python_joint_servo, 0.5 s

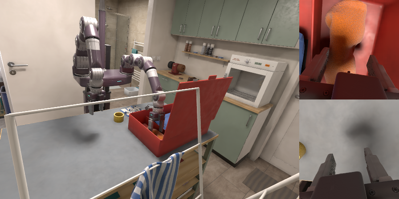R joints 4 34 6 116 0 24 -24, 424 -215 1014, 0 0 -100, 34 -94 0, 60. L joints -8 75 0 57 9 34 1, 648 85 917, 23 -12 -97, -2 -99 12, 79. Torso joints 816. Base. Camera 1227 -504 1462, -70 60 -38, 60 79 13
right.servo_j([0.072, 0.595, 0.102, 2.018, 0.004, 0.422, -0.422])
right.gripper.move(0.060)
left.servo_j([-0.143, 1.307, -0.005, 1.002, 0.153, 0.593, 0.024])
left.gripper.move(0.079)
torso.move(0.816)
base.move(0.000, 0.000, 0.000)

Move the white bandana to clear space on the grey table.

left.servo_j([-0.172, 1.114, 0.025, 1.180, 0.054, 0.603, 0.137])
